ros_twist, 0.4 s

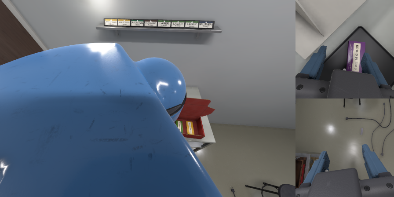R 470 -222 89, 59 -1 -81, -1 -100 0, 70. L -92 703 82, -54 -22 -81, -41 91 2, 74. Base. Head 80 52. Camera 42 75 795, 11 61 -79, 99 -17 0

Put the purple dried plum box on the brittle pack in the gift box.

right_twist: {linear: {x: 0.000, y: 0.000, z: 0.000}, angular: {x: 0.00, y: 0.00, z: 0.00}}
right_gripper: {position: 0.070}
left_twist: {linear: {x: -0.011, y: -0.002, z: -0.009}, angular: {x: -0.02, y: -0.03, z: 0.04}}
left_gripper: {position: 0.074}
cmd_vel: {linear: {x: 0.000, y: 0.000}, angular: {z: 0.000}}
head: {pan: 0.00, tilt: 0.00}
